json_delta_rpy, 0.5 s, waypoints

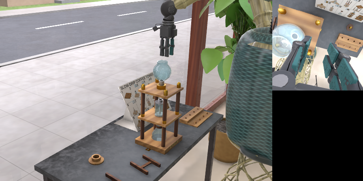R 598 -175 513, 0 0 -100, -7 -100 0, 38. Base. Camera -118 1305 919, 49 -79 -36, -85 -53 1

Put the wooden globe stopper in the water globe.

{"arm": {"position": {"x": 20.0, "y": -101.1, "z": -150.8}, "rotation": {"roll": -0.4, "pitch": 0.0, "yaw": 0.0}}, "base": {"forward": -0.1, "left": 0.0, "turn_left": 0.0}}
